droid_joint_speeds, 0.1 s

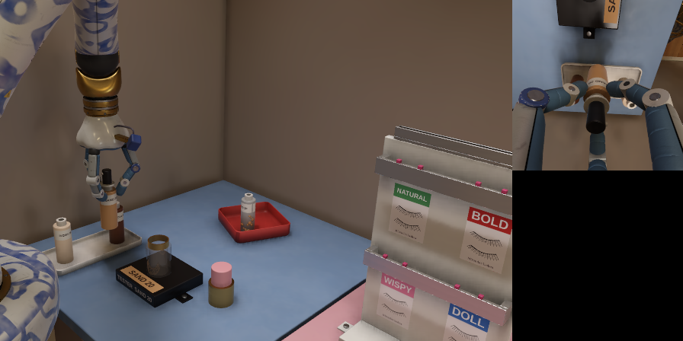R joints 59 33 77 128 -42 52 -93, 403 26 152, 1 0 -100, -72 69 -1, 25, tips 0 -21 146, 17 10 145, -18 10 145. Torso joints 562. Base. Camera -290 -610 543, 85 40 -35, 44 -90 4

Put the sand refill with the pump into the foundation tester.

[0.96, -0.01, 0.34, -0.02, 0.08, 0.18, -0.74, 0.93, 0.000, 0.000, 0.000, 0.000, 0.000, 0.000, 0.000, 0.000, 0.000, 0.000, 0.000, 0.000, 0.00]
